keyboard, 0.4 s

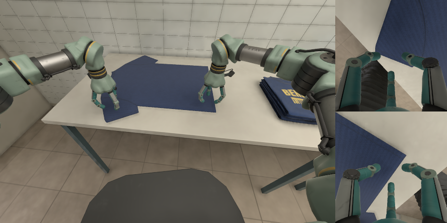R 205 430 508, 0 100 0, -12 0 -99, 55, tips 0 -36 147, 31 18 147, -31 18 147. L -261 421 454, 0 100 0, 18 0 98, 56, tips 0 36 147, 31 -18 147, -31 -18 147. Base. Head -6 46. Camera 501, 0 72 69, 100 0 0

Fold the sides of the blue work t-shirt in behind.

R> f1 w1 L> a1 f8 w2 q2
